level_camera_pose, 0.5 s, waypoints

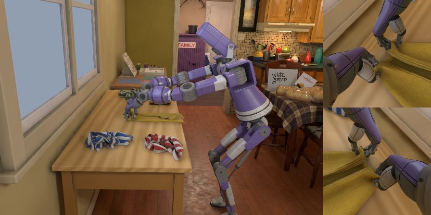R -194 635 1845, -6 100 0, -86 -5 -51, 10, tips 17 39 121, 21 63 124, 4 65 124, -12 64 122. L -193 635 1736, -6 100 0, 87 6 -49, 11, tips 16 -39 121, 21 -63 124, 4 -66 124, -12 -65 122. Base. Camera 1450, 1 30 95, 100 -2 0
R451659711494600500414495449010t500500500i500500500m500500500r500500500 L452659684494600500587506451011t500500500i500500500m500500500r500500500 B500500500

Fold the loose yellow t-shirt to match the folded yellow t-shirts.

R452660712495600500414496449000t500507498i499492498m500495499r500495500 L453660683494600500587505451000t500493498i499507499m500504500r500505500
